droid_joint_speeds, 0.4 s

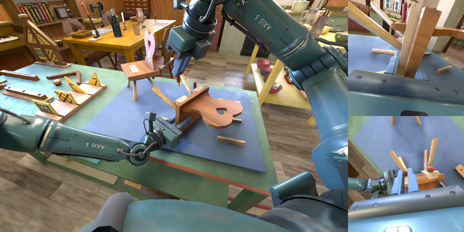R joints 93 46 -60 111 -92 101 39, 463 -171 242, 38 16 -91, 40 -91 0, 10. L joints 91 6 -127 102 -48 -48 -38, 432 -186 74, 43 -90 0, -90 -43 0, 29. Torso joints 242. Base. Head -20 43. Camera 106 -28 415, 69 -25 -68, -34 -94 0

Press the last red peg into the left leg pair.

[-0.21, 0.11, -0.06, 0.26, -0.12, -0.15, 0.08, 1.00, 0.00, 0.00, 0.00, 0.00, 0.00, 0.00, 0.00, 0.99, 0.000, 0.000, 0.000, 0.000, 0.00, 0.00]
